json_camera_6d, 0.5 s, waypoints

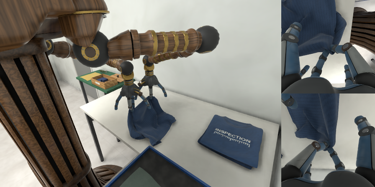R 77 25 1066, 8 88 46, -5 -46 89, 0, tips 0 -5 179, 115 0 177, -8 13 178, -115 0 177. L -56 97 954, 10 88 47, -9 48 -87, 2, tips 0 20 178, 115 0 177, 4 -1 176, -115 0 177. Base. Camera 694, -8 -88 -47
{"right": {"position": [0.077, 0.025, 1.066], "rotation": [-0.995, 0.097, -0.009, -0.053, -0.457, 0.888], "gripper": 0.000, "thumb": [0.000, -0.005, 0.179], "index": [0.115, 0.000, 0.177], "middle": [-0.008, 0.013, 0.178], "ring": [-0.115, 0.000, 0.177]}, "left": {"position": [-0.056, 0.097, 0.954], "rotation": [0.992, -0.042, -0.122, -0.087, 0.477, -0.875], "gripper": 0.002, "thumb": [0.000, 0.020, 0.178], "index": [0.115, 0.000, 0.177], "middle": [0.004, -0.001, 0.176], "ring": [-0.115, 0.000, 0.177]}, "base": [0.000, 0.000, 0.000]}

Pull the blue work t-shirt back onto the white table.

{"right": {"position": [0.034, 0.062, 1.141], "rotation": [-0.995, 0.097, -0.010, -0.054, -0.464, 0.884], "gripper": 0.000, "thumb": [0.000, 0.018, 0.162], "index": [0.116, 0.000, 0.176], "middle": [0.000, -0.019, 0.155], "ring": [-0.115, 0.000, 0.177]}, "left": {"position": [-0.099, 0.135, 1.028], "rotation": [0.992, -0.037, -0.119, -0.087, 0.473, -0.876], "gripper": 0.000, "thumb": [0.000, 0.004, 0.169], "index": [0.115, 0.000, 0.177], "middle": [0.000, 0.018, 0.162], "ring": [-0.115, 0.000, 0.177]}, "base": [0.000, 0.000, 0.000]}
